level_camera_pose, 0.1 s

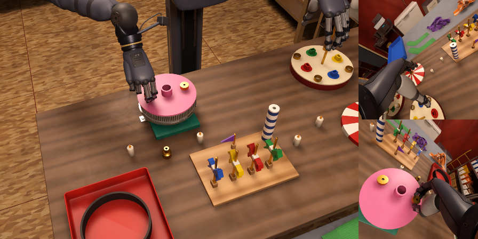R -105 730 733, 0 100 1, 35 1 -93, 18, tips 15 31 124, 23 64 125, 7 63 125, -10 43 56, -22 42 51. L 362 585 807, 0 100 0, -36 0 93, 96, tips 15 12 123, 21 -106 124, 4 -106 125, -13 -107 122, -28 -104 102. Base. Camera 833, -1 76 65, 100 2 0
R474682433500600501535501407018t500500500i500500500m500500500r500500500l500500500 L591646452500600500464500593096t500500500i500500500m500500500r500500500l500500500 B500500500

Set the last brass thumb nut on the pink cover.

R474683433500600501535501407003t501517495i499490497m499493498
